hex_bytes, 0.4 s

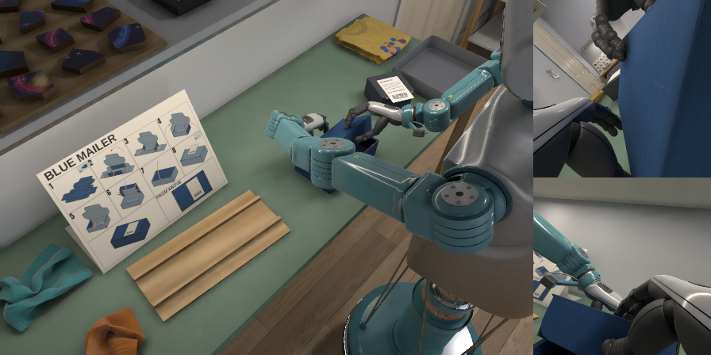R 252 938 939, -68 71 -16, -64 -47 61, 31, tips 15 23 125, 21 70 126, 4 69 125. L 152 1029 992, 17 97 19, -63 26 -73, 80, tips 15 1 125, 21 -94 125, 4 -94 125. Base. Camera 1856, 1 77 63, 100 -1 0

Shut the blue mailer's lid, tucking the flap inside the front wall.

7F480F8108627FD85CA817FC7BC7F88008408007FA8598058008008008008008002B2800800800800800800800800800800800800
